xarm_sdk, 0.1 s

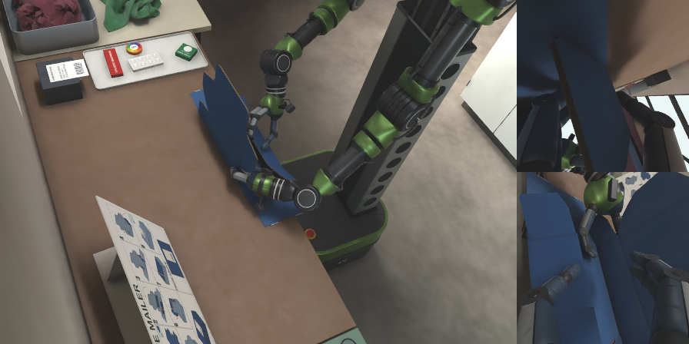R 441 38 83, 67 62 -42, 63 -16 76, 70, tips 0 -41 145, 12 46 147, -12 46 147. L 513 96 33, 18 -85 -50, 91 -6 42, 33, tips 0 26 145, 12 -23 146, -12 -24 147. Base. Camera 967 818 1223, -34 -48 -81, -90 41 14
right.set_servo_cartesian([440.7, 38.0, 83.5, 118.8, -29.6, 117.6])
right.set_gripper_position(472)
right.move_thumb(0.0, -41.0, 145.2)
right.move_index(11.5, 46.0, 146.5)
right.move_middle(-11.5, 46.1, 146.8)
left.set_servo_cartesian([512.7, 95.7, 33.4, 140.3, 49.2, 54.1])
left.set_gripper_position(220)
left.move_thumb(0.0, 25.9, 145.2)
left.move_index(11.5, -23.3, 146.3)
left.move_middle(-11.5, -24.5, 146.5)
base.move(0.0, 0.0, 0.0)

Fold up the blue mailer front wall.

right.set_servo_cartesian([443.0, 38.7, 74.3, 118.3, -28.7, 117.6])
right.set_gripper_position(605)
right.move_thumb(0.0, -61.0, 144.2)
right.move_index(11.5, 46.4, 146.5)
right.move_middle(-11.5, 46.2, 146.8)
left.set_servo_cartesian([510.4, 95.6, 24.2, 140.2, 48.5, 53.9])
left.set_gripper_position(244)
left.move_thumb(0.0, 20.1, 144.5)
left.move_index(11.5, -41.2, 149.3)
left.move_middle(-11.5, -24.0, 146.8)
base.move(0.0, -0.1, 0.0)
